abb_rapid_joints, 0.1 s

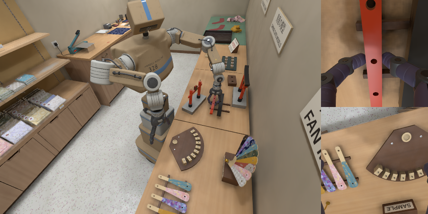R joints -48 136 44 98 -71 26 47, 399 -391 250, 0 0 -100, 0 100 0, 126, tips 0 -74 146, 0 74 147. L joints 87 12 -123 63 -52 13 -19, 473 187 27, 3 -10 -99, 96 26 0, 17, tips 0 16 147, 0 -17 147. Torso joints 572. Base. Camera 733 -722 885, -49 52 -70, 79 61 -10
T_ROB_R: MoveAbsJ [-48.5,136.2,43.7,97.8,-70.8,25.9,46.6], vmax, fine, tool0;
T_ROB_R: g_MoveTo 126.1;
T_ROB_R: Set_thumb [0.0,-74.4,146.1];
T_ROB_R: Set_index [0.0,73.6,146.7];
T_ROB_L: MoveAbsJ [86.5,12.2,-122.9,62.6,-51.7,12.9,-18.6], vmax, fine, tool0;
T_ROB_L: g_MoveTo 17.3;
T_ROB_L: Set_thumb [0.0,16.5,146.6];
T_ROB_L: Set_index [0.0,-17.4,147.0];
Set_torso [571.9];
Set_base [0.0,0.0,0.0];

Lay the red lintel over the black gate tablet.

T_ROB_L: MoveAbsJ [86.6,12.3,-122.8,62.8,-51.8,12.9,-18.5], vmax, fine, tool0;
T_ROB_L: g_MoveTo 1.0;
T_ROB_L: Set_thumb [0.0,7.5,142.6];
T_ROB_L: Set_index [0.0,-4.0,141.0];
